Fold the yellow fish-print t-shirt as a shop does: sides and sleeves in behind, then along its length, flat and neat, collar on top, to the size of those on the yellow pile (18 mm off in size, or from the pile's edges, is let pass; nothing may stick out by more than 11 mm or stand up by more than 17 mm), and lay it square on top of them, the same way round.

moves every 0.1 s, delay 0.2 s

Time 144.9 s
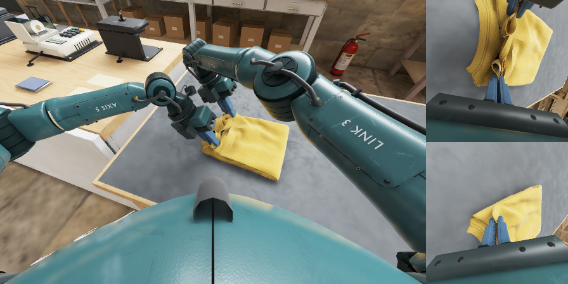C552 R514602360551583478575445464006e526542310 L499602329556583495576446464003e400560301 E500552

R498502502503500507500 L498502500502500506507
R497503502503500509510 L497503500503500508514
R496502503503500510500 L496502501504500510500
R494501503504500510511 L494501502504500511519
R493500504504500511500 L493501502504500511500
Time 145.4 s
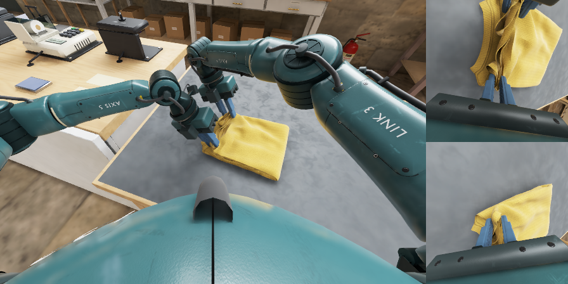C552 R513604360541589481581455462021e533537312 L498603330547588498582456462017e402558303 E500552

R493500504504500512509 L492501501503500511510
R494500504504500511500 L493500500503500510500
R494500503503500509506 L494500501503500510506
R495500503502500508500 L495499501503500508500
R496500502502500507500 L496500501503501507500
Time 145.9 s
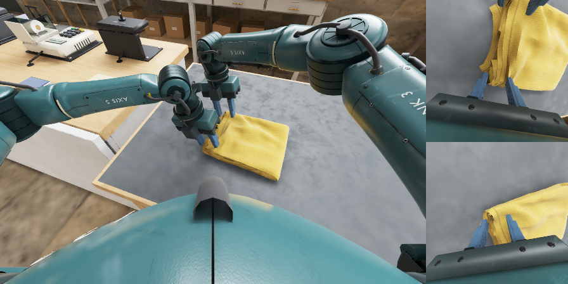C552 R510604362523597488588474460043e544532314 L494603330529596505588475460043e406553306 E500552

R499500501502500504500 L498500500
R500499500
L500500499
hold
hold
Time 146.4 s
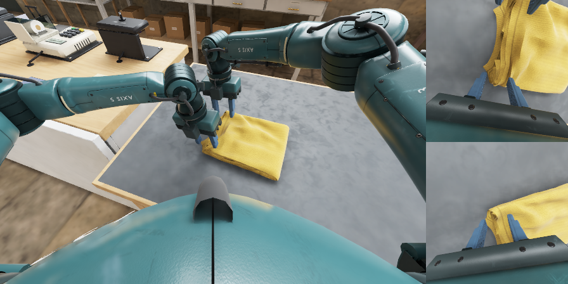C552 R508604363515598491590482459045e549530315 L493603330521597508590484459045e408550308 E500552

hold
R500502500500500500504 L501501500500500500504
R500503500 L501503500
R500504501 L500505499
R500505501 L500506498
R499507502 L501506497
R499507502 L502506497
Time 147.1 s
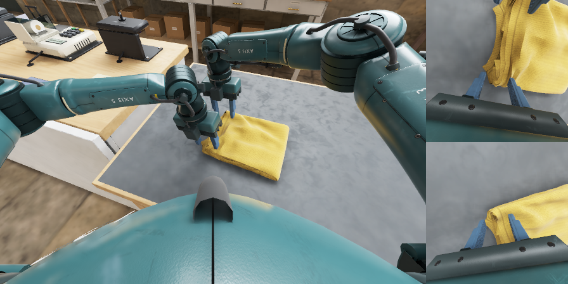C552 R508605363515598491590482459049e548531315 L493604330521597507590484459049e408551308 E500552

R499507502 L501507498
R500507501 L500508499
R500507500 L500507500
R500506500 L500506500
R500505500 L500505500
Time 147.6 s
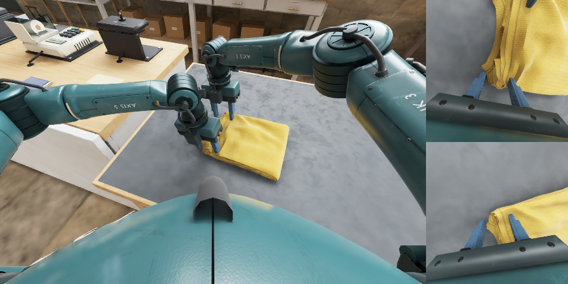C552 R508609364515598491590482459049e547534315 L494608329521597507590483459049e409553308 E500552

R500505500499500499500 L500505500499500500500
L500506500
hold
hold
R500505500499500498500 L500505500499500497500
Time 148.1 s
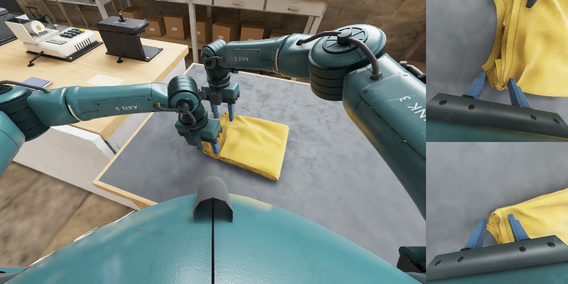C552 R508610364516598491590482459048e546535315 L494609330521597508590484459049e409553308 E500552

R500504499498500497494 L501504500498500495494
R501504499498500496500 L502504499
R503504498498500496495 L503504499498500496493
R505504498498500497500 L505504498498500496500
R506504498498500497495 L506504497498500496494
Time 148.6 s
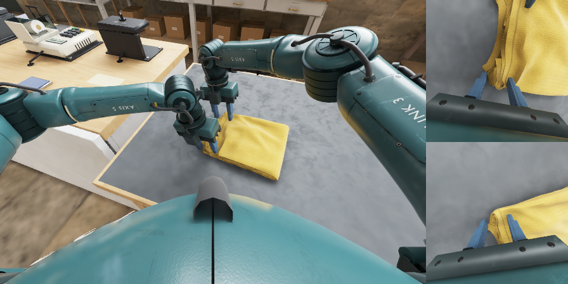C552 R508609364519598490589478460040e544535315 L493609330524597507589481459043e408554307 E500552

R506505497498500497500 L507505497498500496500
R506505498498500496495 L506504497498500496490
R506505497498501496500 L507505497498500495490
R506504497498501495495 L506504497498501495500
R507505497497500495500 L506504497498501495500
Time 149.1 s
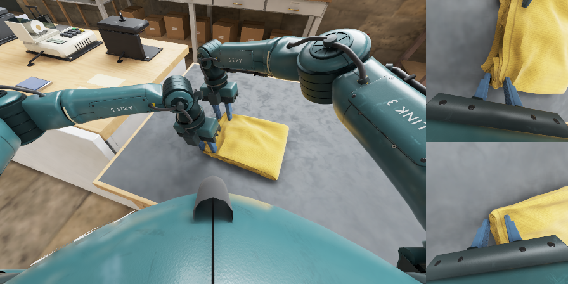C552 R509609364523597489588474460032e542536315 L494609329528596505588476460029e407555306 E500552

R506505498497500495495 L507505497498500495492
R507505497498500495500 L508505497498500495490
R507505497498500495494 L508506497497500494500
R507506497497500495500 L505505498498500495500
R505505498497500495496 L506505498498500494493
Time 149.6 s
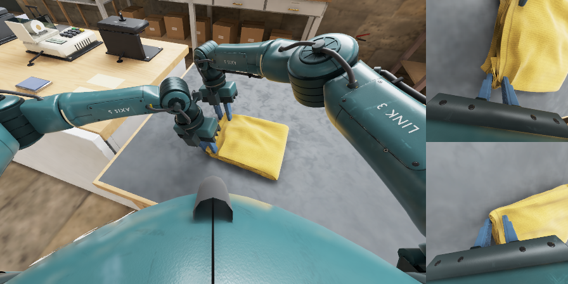C552 R510609363529595487586468460020e539537314 L496609328534594503587470460022e405556305 E500552

R506506498497500495500 L507506498497501494500
R507506498497500494494 L506505498497501494494
R507507498497501494500 L507506497498500494500
R506506498498501495495 L506506498498500494497
R506507498498500496500 L506506498498500495500
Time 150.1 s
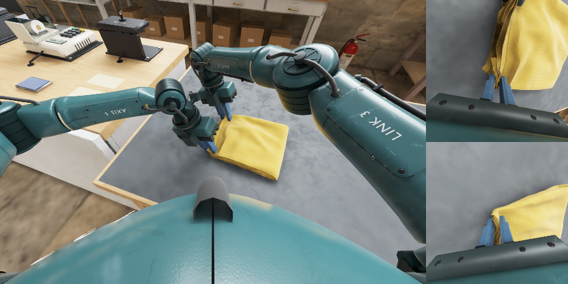C552 R511609363537592484583460462013e534540313 L497609328542591500584462461012e403558304 E500552

R506506498498500496500 L506506498498500496495
L506506498499500497495
hold
hold
L502506499
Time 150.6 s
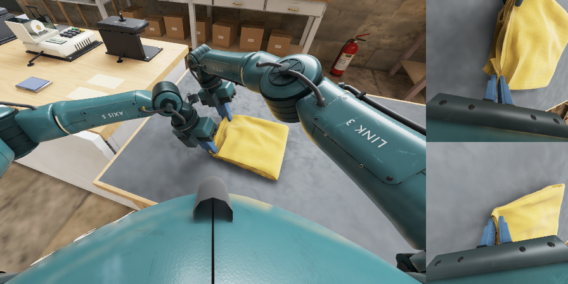C552 R512609362541589482581455462009e529543311 L498609328547588499581456462006e402560302 E500552

L502506499499500500507
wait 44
R504507499499500499495 L502506499499500500490
R504507499499500499495
hold
hold
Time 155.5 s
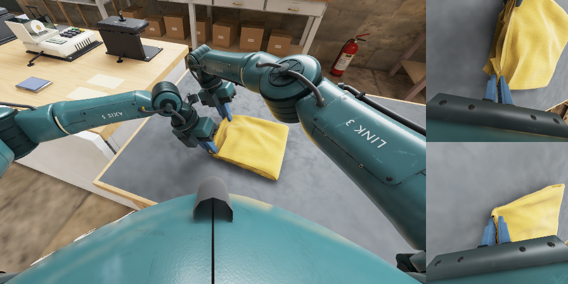C552 R512609362541589481581455462007e529543311 L498609328547588498581456462005e402560302 E500552

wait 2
R503506500500500500500 L501505500
R503502500500500501500 L502501499500500502500
R504497500500500502500 L502496499
R504494500501500503500 L503492499501501503500
R504491499502500504500 L504490499501500504500
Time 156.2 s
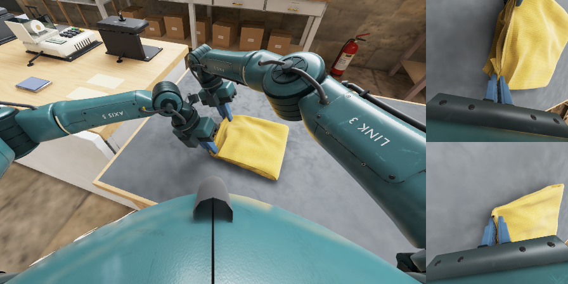C552 R512609362541589481581455462007e530543311 L498608327546589499582457462005e402560302 E500552

R505489498502500505500 L505488498502500506500
R506487498502500506500 L506487498502500507500
R506487498502500507500 L507487498503500507500
R506488498502500507500 L506489498502500506500
R504492498 L504493498501500504500
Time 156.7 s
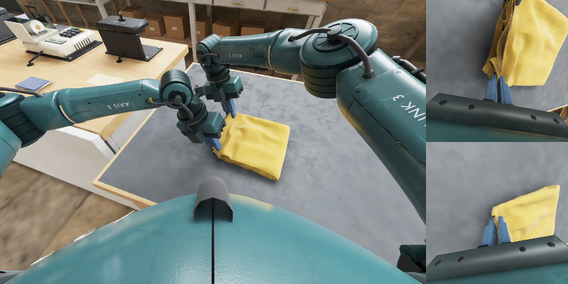C552 R515603360533593485585464461006e542533314 L500602326538593501585466461005e406556306 E500552

hold
R500500500500500500500
hold
hold
hold
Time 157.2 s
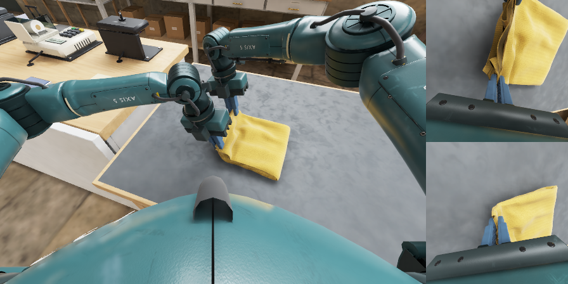C552 R516601360528595486586469461006e549529314 L502600325533594503587470460005e410553308 E500552

hold
R500499500 L501499500
R501497500501500501500 L501497499501500501500
R502495499501500502500 L502494499501500502500
R503493499501500502500 L503493498
R504491499501500503500 L505491498501500502500
R505489499501500503500 L505489498501500503500
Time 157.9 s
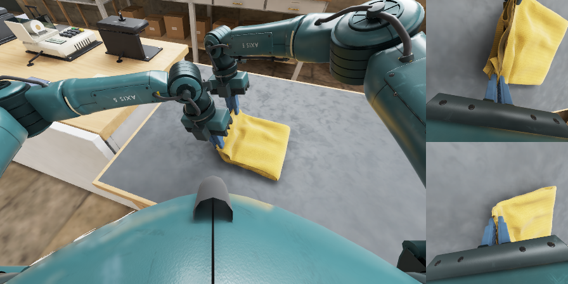C552 R517600360527595487587470460006e551527314 L502599325532595503587472460005e411552309 E500552

R505487498501500503500 L505487498501500504500
R504487498501500504500 L505487498501501504500
R504486498501501504500 L504486499501500504500
R505487498501500503500 L504486499501500503500e508486504
R504486499501500503500 L504486498501500503500
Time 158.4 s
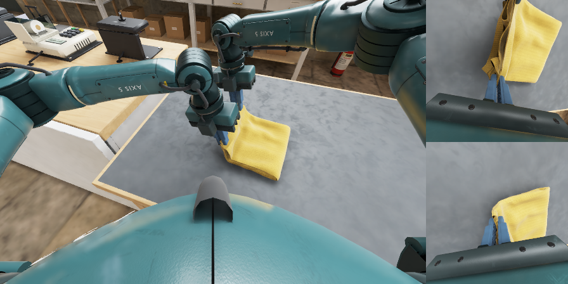C552 R519594359521597489588476460006e558522314 L504593324527596505589477459005e415547311 E500552

R504486499501500504500 L504486498501500504500
R503487499501500504500 L504487498501500504500
R503486499501500503500 L503486499501500503500
R502486499501500503500 L502486499501500503500
R502486499501500503500 L502486499501500503500
